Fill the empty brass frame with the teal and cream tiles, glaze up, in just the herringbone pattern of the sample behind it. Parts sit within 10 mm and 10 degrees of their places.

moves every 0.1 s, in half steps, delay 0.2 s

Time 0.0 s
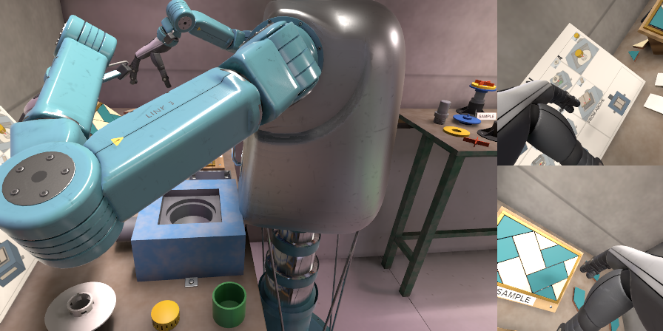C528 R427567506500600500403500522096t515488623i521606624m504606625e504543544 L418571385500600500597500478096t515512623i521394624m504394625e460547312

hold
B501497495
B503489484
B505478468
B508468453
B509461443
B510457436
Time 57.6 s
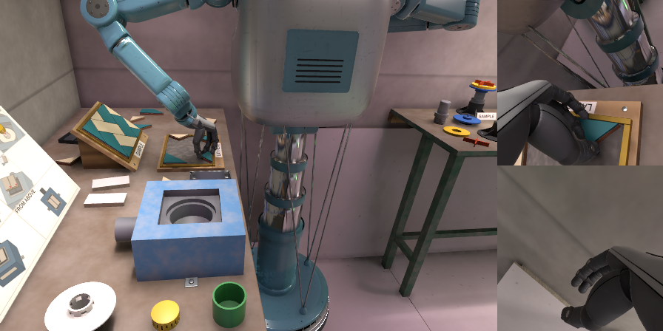C528 R604570598500600500486500599032t515523624i524570625m507570626e670509537 L472615483500600500443500418024t516477624i525427626m506450625e407519485

Lt500505500i499495500m500491501
Lt500506500i499492499m500485500
Lt499503500i499493499m500478499
Lt499500500i500498500m500481500
Li500503500m500491501
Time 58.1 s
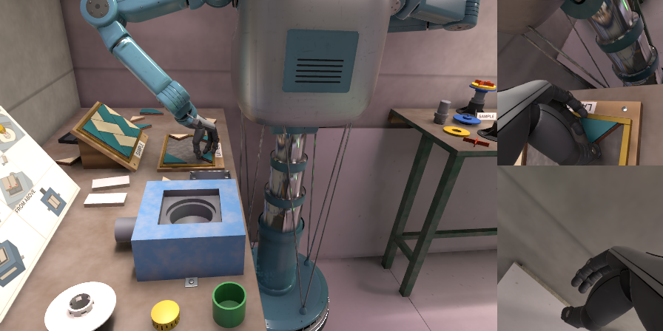C528 R604570598500600500486500599032t515523624i524570625m507570626e670509537 L472615483500600500443500418036t516482624i524421626m506441625e407519485

L500496500i500505500
L500488500t500499500i500506500
L497478488500498500500t500507500i500496500m500493500
L489470468500494500500t500513500i500489500m500487500
L478468442500488500500t500517500i500483500m500483500e498478479
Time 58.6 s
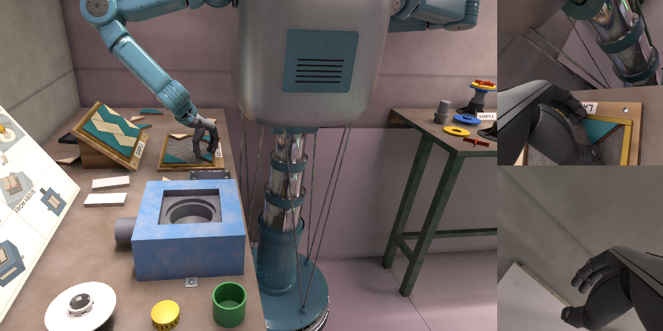C528 R604570598500600500486500599032t515523624i524570625m507570626e670509537 L472614483500600500443500418043t515482624i524422625m506424625e407518485

L466470412500482500500t500515500i500487500m500486500e503490474
L461476392500476500500i500492500e508510471
L460488386500474500500
L457500385500476500500
L458510387500476500500e531550454
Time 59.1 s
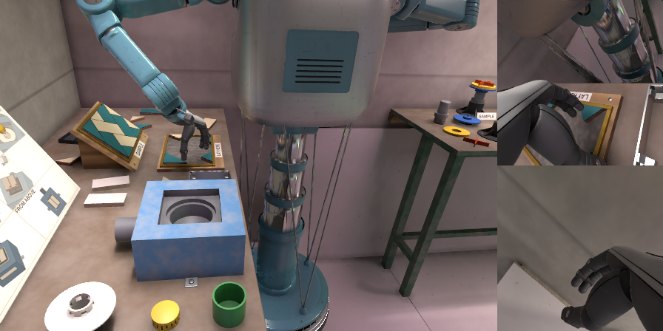C528 R604570598500600500486500599032t515523624i524570625m507570626e670509537 L465606465500600500455500411081t515501624i524405626m506405625e407515479

L463514402498478501500
L473514426499484503500
L483510457499490503500
L493506481
hold
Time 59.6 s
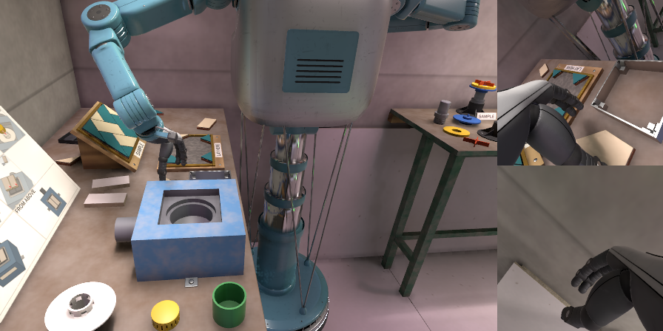C528 R604570598500600500486500599032t515523624i524570625m507570626e670509537 L455608438501600500473501404084t515503624i524404626m506404625e415526469

hold
hold
L498520501
L498538501
L501546502
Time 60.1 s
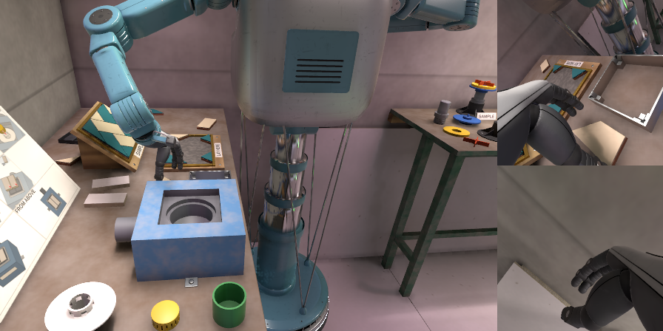C528 R604570598500600500486500599032t515523624i524570625m507570626e670509537 L454609436500600500475500403084t515503624i524404626m506404625e416527467

L502540499t500497500i500502500m500503500
L502530499t500495500i500504500m500505500
L500518500i500504500m500505500
Lt500495500i500504500m500505500
L500502500t500496500i500504500m500505500
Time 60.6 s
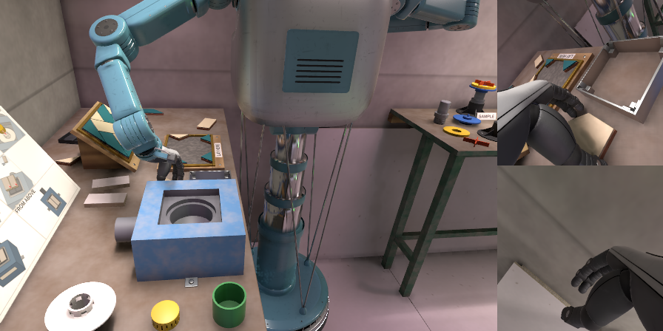C528 R604570598500600500486500599032t515523624i524570625m507570626e670509537 L454618436500600500475500403079t515500624i524406626m506407625e419533466

Lt500496500i500504500m500505500
Lt500501500i500504500m501500500
Lt500501500i500504500m500499500
Li500504500
Li500504500
Li500505500
Li500505500
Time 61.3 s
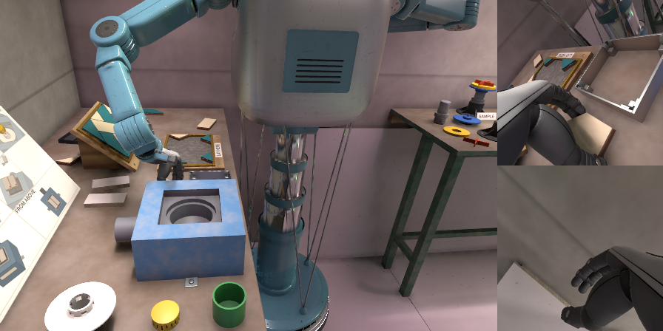C528 R604570598500600500486500599032t515523624i524570625m507570626e670509537 L454619436500600500475500403070t515497624i524415626m506410625e419533466

Li500505500
Lt500496500i500501500m500502500
Lt500491501i500502500m500504500
Lt500485500i499504499m500506499
L500498500i499506499m500506499
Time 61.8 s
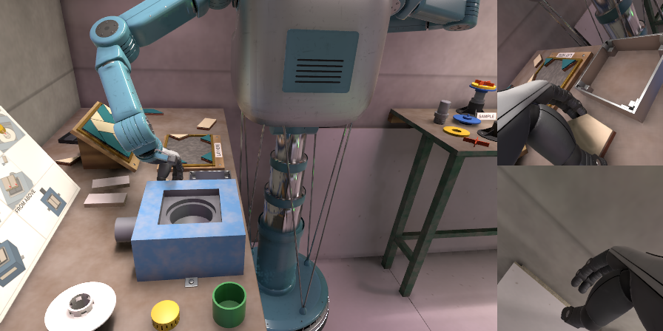C528 R604570598500600500486500599032t515523624i524570625m507570626e670509537 L454619436500600500475500403068t515498624i524420626m506410625e419533466

L500492500t501487499i499507499m500507499
L500482500i500508499m500508499
L500472500
L503466510500504500500
L507464528500512500500
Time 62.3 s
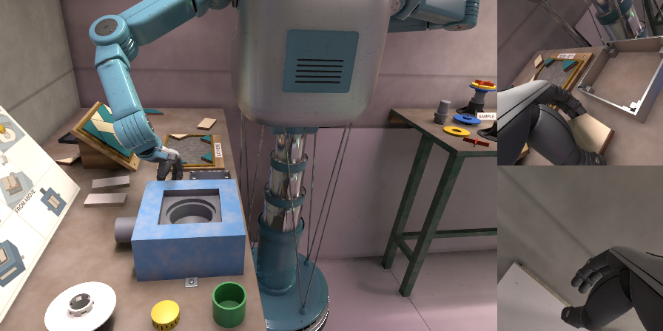C528 R604570598500600500486500599032t515523624i524570625m507570626e670509537 L454617436500600500475500403063t515494624i524420625m506412625e419532466

L513468549500520500500
L517472565502526499500
L520478573502530499500
L522486572502530499500
L522494572499530498500
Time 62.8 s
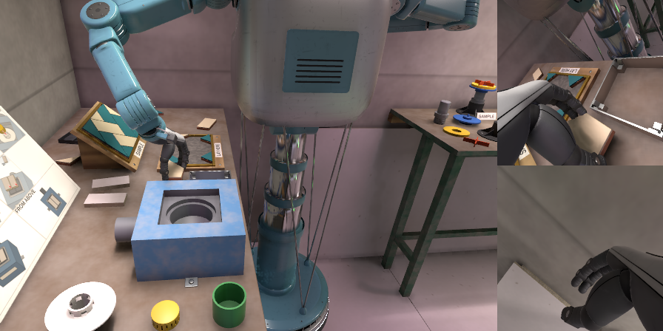C528 R604570598500600500486500599032t515523624i524570625m507570626e670509537 L456609445499600500463499407063t516495624i524420625m506413625e412523472

L520498573499530498500
L520502582502534499500
L523508591502538499500
L525512597500540500500
L528512598500542500500
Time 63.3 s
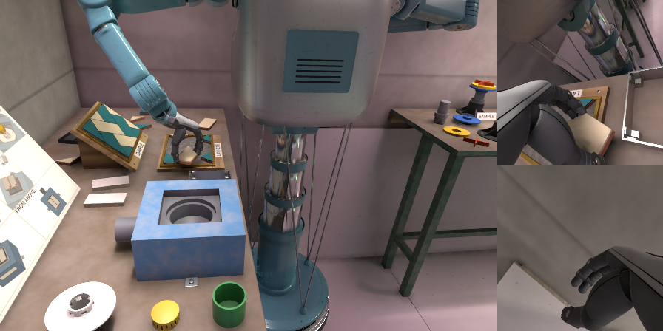C528 R604570598500600500486500599032t515523624i524570625m507570626e670509537 L462607465500600500438500422063t516495624i524420625m506413625e406509480

L524510586499538498500
L516508564499528498500
L506504539500516500500
hold
L502500504502502499500
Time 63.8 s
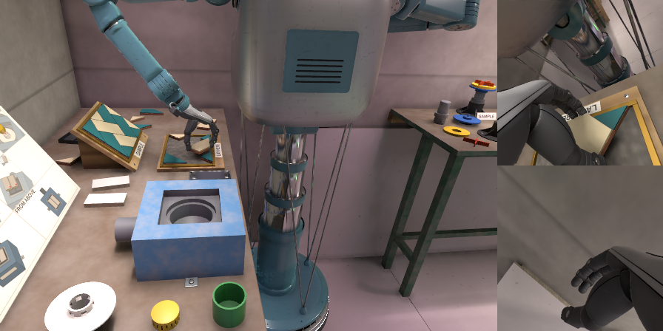C528 R604570598500600500486500599032t515523624i524570625m507570626e670509537 L468610488500600499415499447063t516495624i524420625m506413625e405504484

hold
hold
L499504498
L498508496497500499500
L499512498
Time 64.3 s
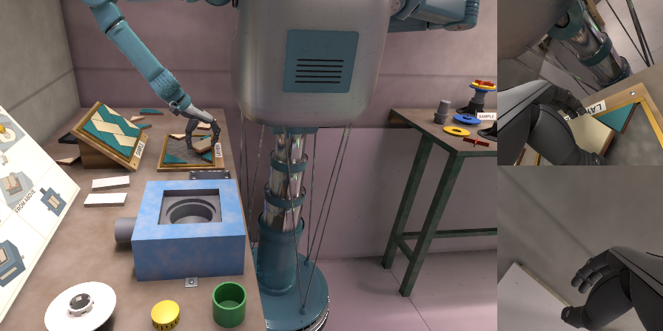C528 R604570598500600500486500599032t515523624i524570625m507570626e670509537 L469611490500600500413500450063t516495624i524420625m506413625e405504484

L500514500500500500500
L500512500
L499510498t500490500i499505500m500504500
L499508498t500497500i500502500m500502500
L500504500t500501500i500499500m500499500
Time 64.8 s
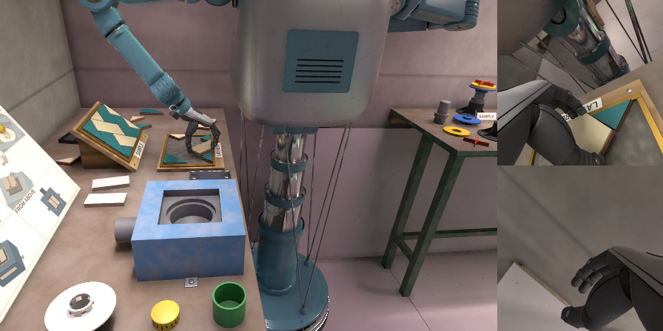C528 R604570598500600500486500599032t515523624i524570625m507570626e670509537 L469614490500600500413500450063t516495624i524420625m506413625e405507484

Lt500501500i500499500m500499500
Lt500501500i500498500m500498500
Lt500504500i500492500m500495500
Lt500506500i500488500m500493500
Lt500504500m500496500
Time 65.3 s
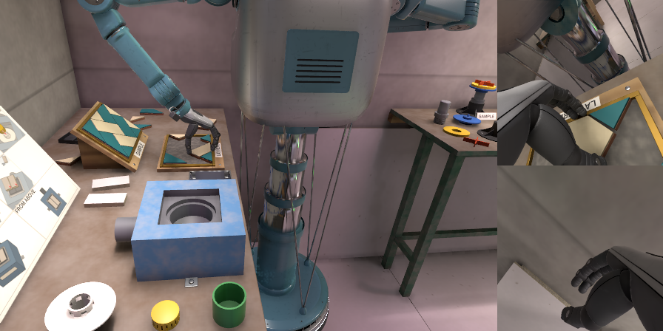C528 R604570598500600500486500599032t515523624i524570625m507570626e670509537 L469615490500600500413500450066t515496624i524419625m506411625e405508484

Lt500501500i500494500
L500496500
L500488500
L499474507500508500500t500493500i500507500m500506500
L498462523500520500500t500488500i500512500m500511500
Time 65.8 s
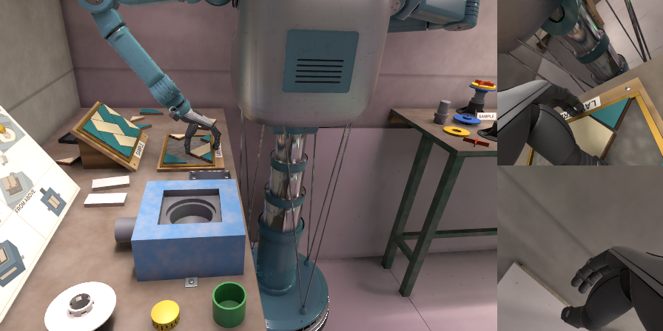C528 R604570598500600500486500599032t515523624i524570625m507570626e670509537 L468614490500600500413500450080t515501624i524406625m506406625e405508484

L495458536501528502500t500487500i500512500m500512500
L489460537503532501500t500488500i500512500m500512500
L485462534505534502500t500489500i500507500m500511500
L483462533507536501500t500497500i499502500m500501500e498454523
L474466528505536502500t500501500i500502500m500501500e501454520
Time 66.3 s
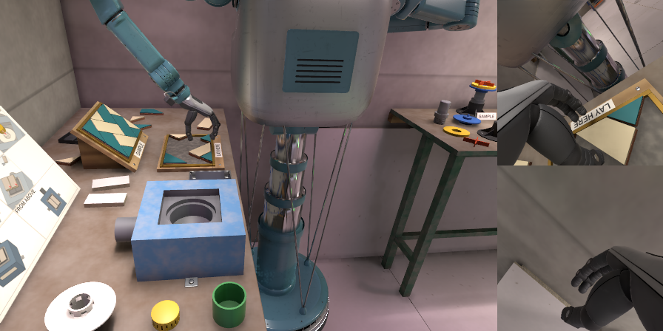C528 R604570598500600500486500599032t515523624i524570625m507570626e670509537 L468606495499600500407499464056t515489624i524418625m506417625e405497485

L456472519503534501500t500498500i500504500m500503500e505456502
L445476516502530499500i500502500m500504500e508460485
L438476510500530500500t500499500i500501500m500501500
L417478503500536500500t500499500i500501500m500501500
L389476496500542500500t500494499i500504499m500503499
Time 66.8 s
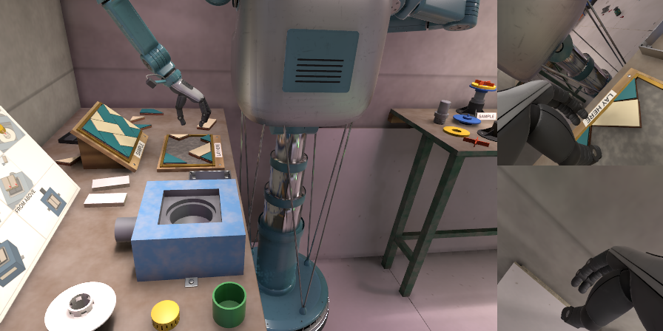C528 R604570598500600500486500599032t515523624i524570625m507570626e670509537 L458597503500600504400500498041t515482624i524426625m506425625e406485486

L377476489500546500500t500499500i500501500m500501500
L376478483500548500500t500495500i500503500m500503500
L379476479498550501500t500501501i500499501m500499501
L379472477498552501500i500499500
L383466475499554503500m500499500
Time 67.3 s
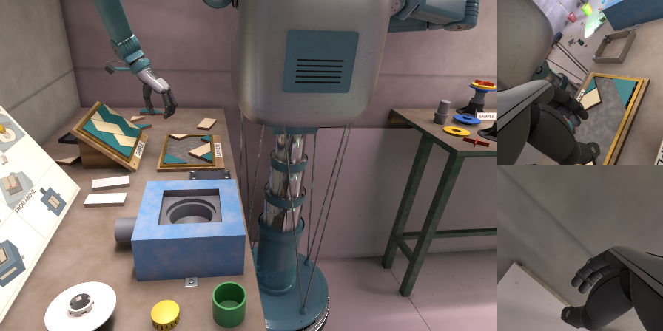C528 R604570598500600500486500599032t515523624i524570625m507570626e670509537 L430590502502600505406500535036t516479624i524428625m506427625e408478483

L385464474501556502500
L386464467498556501500
L385468461498554501500
L387480451499552503500
L390496443499548503500
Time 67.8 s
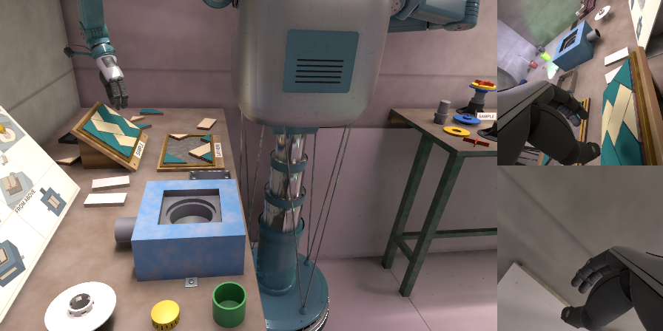C528 R604570598500600500486500599032t515523624i524570625m507570626e670509537 L399581495504600504434500575037t515479625i524427625m506427625e408476483

L401526435499542503500
L417558431498534501500
L449586438
L482602449499500503500
L503598461499488503500
